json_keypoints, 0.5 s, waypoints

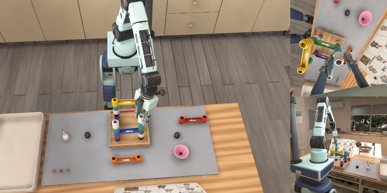R 508 65 253, 10 -15 -98, 81 59 -1, 44. Base. Camera 1231 16 1541, -55 5 -83, 7 100 1
{"arm": {"points": [496.5, 82.2, 371.5, 482.4, 46.0, 253.6, 534.2, 83.4, 253.2]}, "base": [0.0, 0.0, 0.000]}

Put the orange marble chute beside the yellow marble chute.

{"arm": {"points": [508.5, 73.3, 424.0, 496.1, 38.3, 305.9, 545.5, 74.1, 305.9]}, "base": [-0.2, 0.0, 0.000]}
